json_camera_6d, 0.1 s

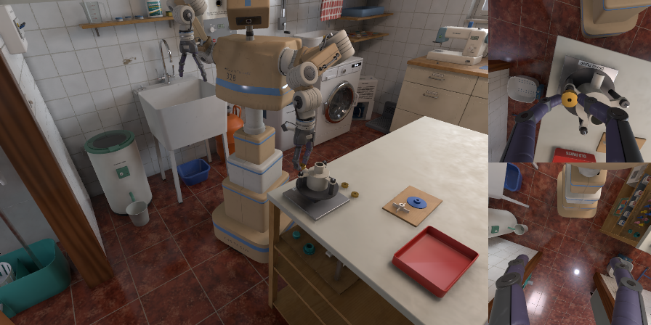R -225 -379 1178, 5 83 55, 80 30 -52, 126, tips 0 -74 146, 0 74 147. L 202 7 945, 5 84 54, 63 -44 63, 21, tips 0 19 146, 0 -18 146. Base. Camera 702, -5 -84 -55
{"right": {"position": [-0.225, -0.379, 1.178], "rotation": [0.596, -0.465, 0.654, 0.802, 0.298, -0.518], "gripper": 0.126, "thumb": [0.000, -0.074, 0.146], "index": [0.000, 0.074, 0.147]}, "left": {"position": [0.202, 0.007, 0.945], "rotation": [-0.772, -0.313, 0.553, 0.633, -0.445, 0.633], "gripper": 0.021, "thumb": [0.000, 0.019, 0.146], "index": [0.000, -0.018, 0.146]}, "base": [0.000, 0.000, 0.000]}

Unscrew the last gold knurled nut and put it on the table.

{"right": {"position": [-0.225, -0.379, 1.178], "rotation": [0.596, -0.464, 0.655, 0.801, 0.297, -0.519], "gripper": 0.126, "thumb": [0.000, -0.074, 0.146], "index": [0.000, 0.074, 0.147]}, "left": {"position": [0.202, 0.002, 0.942], "rotation": [-0.771, -0.314, 0.553, 0.635, -0.445, 0.631], "gripper": 0.006, "thumb": [0.000, 0.006, 0.140], "index": [0.000, 0.000, 0.139]}, "base": [0.000, 0.000, 0.000]}
